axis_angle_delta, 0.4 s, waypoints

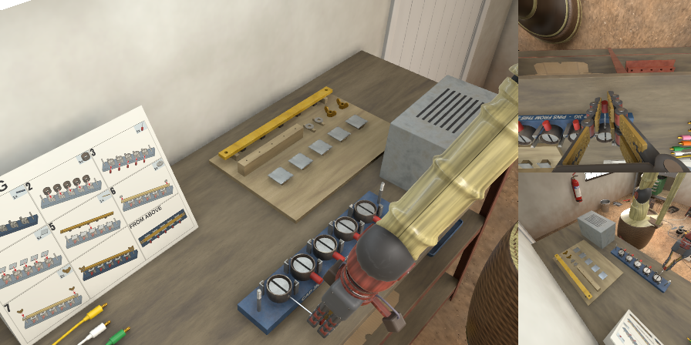R 253 506 896, 29 6 -96, -19 98 0, 12. Base. Camera -99 910 1740, 60 -44 -67, -59 -81 0

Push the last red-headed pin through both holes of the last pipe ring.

position: 0.9 0.1 -0.1; rotation: 0.45 -0.87 0.21 0.1; gripper: 0.7
base: 0.0 0.0 0.0
